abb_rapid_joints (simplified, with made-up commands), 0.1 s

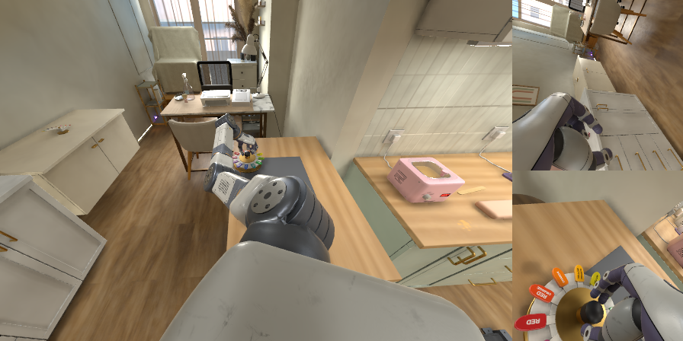R joints 51 31 65 52 -69 -86 68, 343 -791 89, 0 0 -100, -76 -65 0, 36, tips 16 21 125, 23 73 125, 6 72 125, -10 42 57, -22 41 52. L joints 93 93 -80 125 99 -49 -48, 480 339 324, 55 15 -82, -35 93 -6, 12, tips 15 -28 125, 16 -66 126, 7 -43 74, -10 -40 66, -22 -39 59. Torso joints 781. Base. Head -73 42. Camera 75 -80 640, 22 -71 -67, -96 -29 0
T_ROB_R: MoveAbsJ [50.6,31.1,64.7,52.1,-68.7,-85.5,67.9], v10, fine, tool0;
T_ROB_R: g_MoveTo 36.3;
T_ROB_R: Set_thumb [15.6,20.9,124.6];
T_ROB_R: Set_index [23.3,72.6,125.4];
T_ROB_R: Set_middle [6.4,71.8,125.0];
T_ROB_R: Set_ring [-9.9,42.2,57.4];
T_ROB_R: Set_little [-21.7,41.4,52.3];
T_ROB_L: MoveAbsJ [93.1,92.8,-80.3,124.9,98.9,-48.8,-48.1], v10, fine, tool0;
T_ROB_L: g_MoveTo 11.7;
T_ROB_L: Set_thumb [15.4,-27.9,124.9];
T_ROB_L: Set_index [15.6,-66.2,125.7];
T_ROB_L: Set_middle [6.6,-42.9,73.9];
T_ROB_L: Set_ring [-10.1,-39.8,65.8];
T_ROB_L: Set_little [-21.5,-38.7,59.1];
Set_torso [781.4];
Set_base [0.0,0.0,0.0];
Set_head [-72.9,42.0];

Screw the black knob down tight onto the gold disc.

T_ROB_R: MoveAbsJ [43.9,25.6,67.5,68.6,-53.8,-75.7,34.8], v800, fine, tool0;
T_ROB_R: g_MoveTo 37.9;
T_ROB_R: Set_thumb [15.5,20.0,124.6];
T_ROB_R: Set_index [23.3,73.4,125.4];
T_ROB_R: Set_middle [6.3,72.7,125.0];
T_ROB_R: Set_ring [-9.9,42.2,60.4];
T_ROB_R: Set_little [-21.7,40.4,56.3];
T_ROB_L: MoveAbsJ [93.1,92.8,-80.2,125.0,98.9,-48.8,-48.0], v10, fine, tool0;
T_ROB_L: g_MoveTo 11.6;
T_ROB_L: Set_thumb [15.2,-27.3,124.8];
T_ROB_L: Set_index [15.5,-66.0,125.6];
T_ROB_L: Set_middle [6.6,-43.0,74.1];
T_ROB_L: Set_ring [-10.2,-39.6,65.2];
T_ROB_L: Set_little [-21.2,-38.7,59.1];
Set_head [-72.7,42.0];
